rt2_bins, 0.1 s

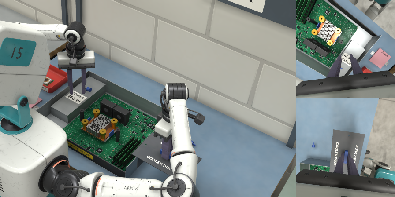R 380 -346 132, 0 0 -100, -100 -3 0, 13. L 454 110 104, 0 0 -100, -71 70 0, 34. Base. Camera -529 -819 1265, 64 40 -66, 58 -81 7

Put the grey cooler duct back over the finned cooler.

0 130 144 129 128 128 128 255 137 141 128 127 129 151 187 128 128 128
